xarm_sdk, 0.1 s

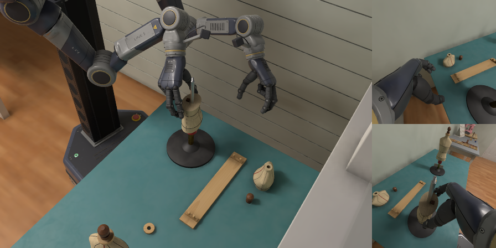R 495 20 212, 39 14 -91, 35 -94 0, 88, tips 15 -4 125, 23 101 126, 6 97 126, -10 42 58, -22 40 53. L 591 213 151, 7 -47 -88, -99 -14 0, 77, tips 15 -1 124, 23 -93 125, 7 -93 125, -10 -40 66, -21 -39 60. Base. Camera 1035 -482 989, -47 44 -77, 67 74 1
right.set_servo_cartesian([494.5, 19.9, 211.8, 179.7, -24.3, 20.5])
right.set_gripper_position(779)
right.move_thumb(15.0, -3.9, 124.8)
right.move_index(23.5, 101.4, 125.8)
right.move_middle(6.2, 96.8, 125.8)
right.move_ring(-9.9, 41.6, 58.4)
right.move_little(-22.1, 40.1, 53.3)
left.set_servo_cartesian([590.6, 213.1, 151.3, -179.9, -28.6, -82.3])
left.set_gripper_position(679)
left.move_thumb(15.0, -1.1, 124.1)
left.move_index(23.3, -92.6, 125.2)
left.move_middle(6.5, -92.9, 125.4)
left.move_ring(-9.9, -40.5, 66.1)
left.move_little(-21.5, -38.7, 59.9)
base.move(0.0, 0.0, 0.0)

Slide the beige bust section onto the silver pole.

right.set_servo_cartesian([466.5, 7.0, 220.7, 179.7, -24.2, 20.8])
right.set_gripper_position(825)
right.move_thumb(15.0, -7.1, 124.5)
right.move_index(23.5, 101.9, 125.2)
right.move_middle(6.1, 100.0, 125.6)
right.move_ring(-9.9, 41.1, 63.5)
right.move_little(-21.2, 39.6, 57.3)
left.set_servo_cartesian([634.1, 194.0, 134.6, -179.4, -30.0, -77.2])
left.set_gripper_position(680)
left.move_thumb(14.8, -1.2, 124.2)
left.move_index(23.4, -92.5, 125.2)
left.move_middle(6.6, -92.6, 125.4)
left.move_ring(-9.9, -40.5, 66.0)
left.move_little(-21.3, -38.7, 60.0)
base.move(0.0, -0.2, 0.0)
